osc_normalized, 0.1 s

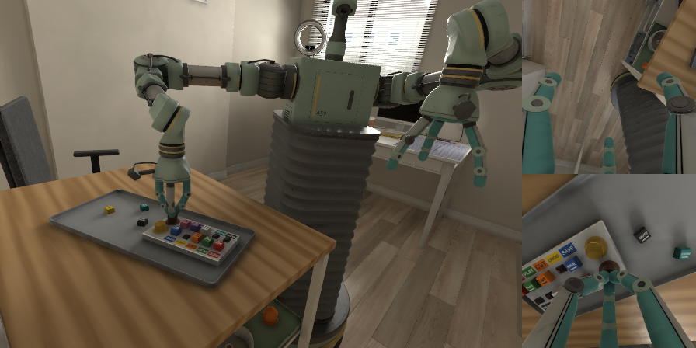R 332 -490 57, 1 -1 -100, -100 -3 -1, 0, tips 0 -7 147, 6 4 147, -7 4 147. L 533 31 276, 0 0 -100, 0 -100 0, 142, tips 0 82 147, 71 -41 147, -71 -41 147. Base. Camera 986 -389 419, -92 17 -35, 15 98 10

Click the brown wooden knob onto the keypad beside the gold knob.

[0.002, -0.002, -0.002, 0.000, 0.000, 0.000, 0.90, 0.000, 0.014, -0.010, -0.015, -0.006, -0.013, 0.014, -0.010, -0.013, 0.002, -0.002, -0.001, 0.000, 0.000, 0.000, -1.00, 0.000, 0.000, 0.000, 0.000, 0.000, 0.000, 0.000, 0.000, 0.000, 0.000, 0.000, 0.000]
